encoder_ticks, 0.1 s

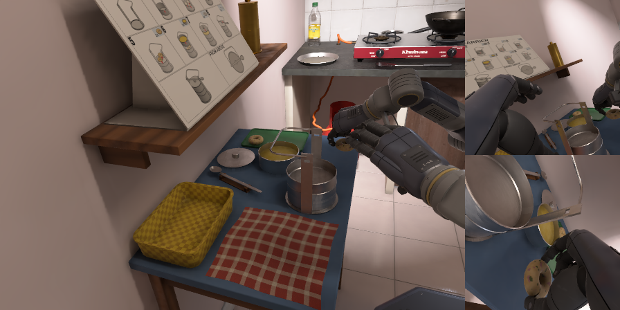R joints -74 4 35 120 -41 -95 10, 389 -117 115, 7 -42 -91, 99 11 3, 33, tips 15 13 124, 15 79 125, 7 43 68, -10 41 60, -21 40 55. L joints 36 1 30 125 103 -115 -36, 294 212 272, 35 -69 -64, -59 37 -72, 96, tips 15 12 123, 21 -106 124, 4 -106 125, -13 -107 122, -28 -104 102. Torso joints 586. Base. Camera 316 755 590, 39 -78 -50, -92 -39 -10
1208,2094,2444,3411,1583,966,2162,33,15,13,124,15,79,125,7,43,68,-10,41,60,-21,40,55,2461,2055,2391,3474,3218,744,1638,96,15,12,123,21,-106,124,4,-106,125,-13,-107,122,-28,-104,102,586,0,0,2048

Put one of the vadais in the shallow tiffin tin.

1130,2184,2437,3347,1499,924,2193,18,15,18,124,15,74,125,7,43,68,-10,41,61,-21,40,54,2461,2055,2391,3474,3218,744,1638,96,15,12,123,21,-106,124,4,-106,125,-13,-107,122,-28,-104,102,586,0,0,2048
